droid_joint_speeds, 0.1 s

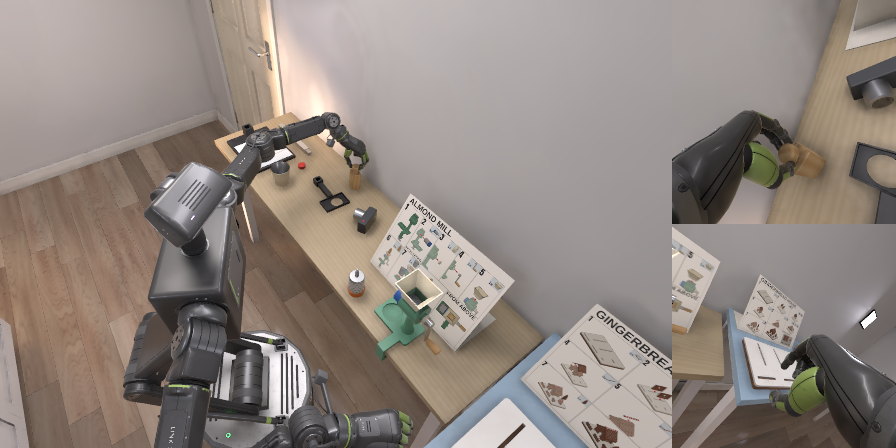R joints -42 77 54 126 55 -48 36, 461 -412 243, 47 -1 -88, 88 -1 47, 22, tips 15 21 124, 15 73 126, 6 43 74, -10 41 66, -22 39 60. L joints 75 73 -72 49 110 -62 -46, 506 617 118, 1 0 -100, -97 25 -1, 22, tips 15 -30 123, 24 -67 125, 6 -66 124, -10 -40 61, -21 -40 56. Torso joints 359. Base. Camera 313 -629 1166, 6 66 -75, 100 -9 0

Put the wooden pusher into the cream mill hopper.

[0.00, 0.00, 0.00, 0.00, 0.00, 0.00, 0.00, 0.77, 0.000, 0.000, 0.000, 0.000, 0.000, 0.000, 0.000, 0.000, 0.000, 0.000, 0.000, 0.000, 0.000, 0.000, 0.000, 0.28, 0.06, 0.07, 0.17, -0.26, -0.27, 0.26, 0.93, 0.000, 0.000, 0.000, 0.000, 0.000, 0.000, 0.000, 0.000, 0.000, 0.000, 0.000, 0.000, -0.009, -0.002, -0.014, 0.000, 0.000, 0.000, 0.00]
